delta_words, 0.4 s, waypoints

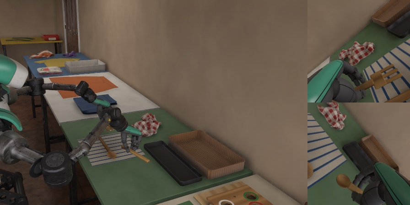R -84 669 1252, 4 100 -5, 73 0 68, 12, tips 15 32 124, 24 59 125, 6 59 125, -11 43 56, -22 42 51. L -247 667 1577, 6 100 3, -88 7 -46, 12, tips 14 -32 125, 25 -58 127, 6 -59 125, -10 -43 56, -22 -41 51. Base. Camera 768, 1 33 94, 100 -3 0

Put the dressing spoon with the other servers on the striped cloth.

R right 0 close 12t502514495i498494498m500493497r500500500l500500500 L right 29 down 20 near 125 tipnear 3 ccw 1 tipright 1 close 11t502482495i498510497m500507497r500500500l500500500 B500500500
